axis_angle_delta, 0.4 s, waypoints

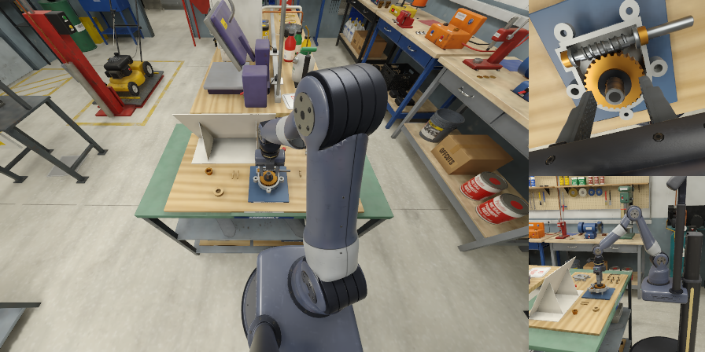R 461 134 114, 0 0 -100, 0 -100 0, 52. Base. Head 0 54. Camera 14 155 714, 58 0 -81, 0 -100 0

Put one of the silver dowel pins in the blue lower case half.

position: -1.4 -7.9 3.5; gripper: 2.7
base: 0.0 0.0 0.0
